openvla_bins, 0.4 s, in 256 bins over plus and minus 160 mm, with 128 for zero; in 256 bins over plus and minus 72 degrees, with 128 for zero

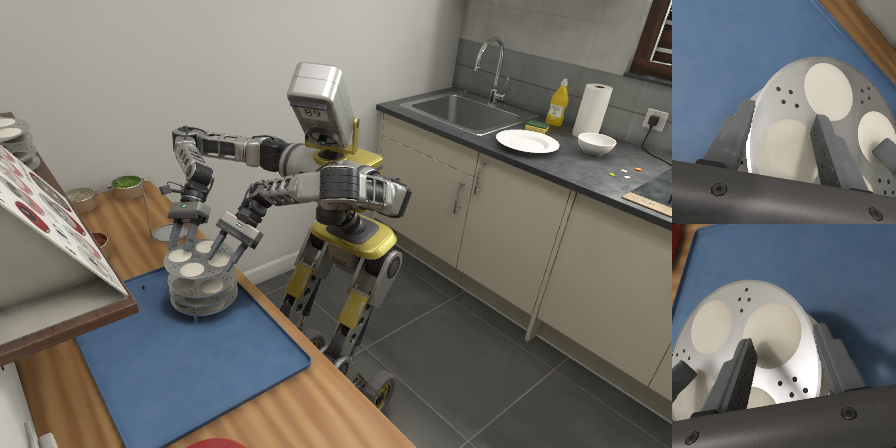R -420 60 1335, -18 95 -27, -85 -1 53, 48. L -301 97 1283, -53 84 -11, -84 -50 21, 48. Base. Camera 931, 3 -85 -52

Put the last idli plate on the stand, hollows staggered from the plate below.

128 138 134 128 128 128 108 128 138 134 128 128 128 107 128 128 128
